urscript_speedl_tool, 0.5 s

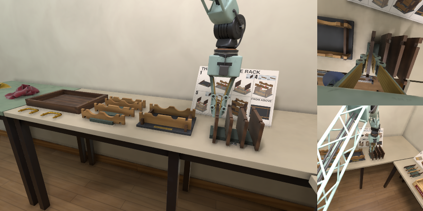R 263 268 687, 0 100 0, 94 0 -33, 11. Base. Camera 377, 0 33 94, 100 -1 0

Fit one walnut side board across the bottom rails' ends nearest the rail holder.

speedl(in_tool([0.002, -0.017, -0.070, 0.00, 0.00, 0.00]), a=5)
rq_move(255)
set_base([0.000, 0.000, 0.000])
